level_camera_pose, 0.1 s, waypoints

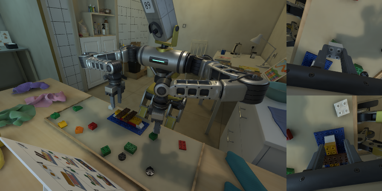R -132 404 619, 0 100 0, 47 0 88, 46. L 86 421 450, 0 100 0, -29 0 -96, 30. Base. Camera 493, 2 49 87, 100 -5 0
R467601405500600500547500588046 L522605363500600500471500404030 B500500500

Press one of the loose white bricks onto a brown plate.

R454603418500600500543500590046 L506600374500600500460500408000
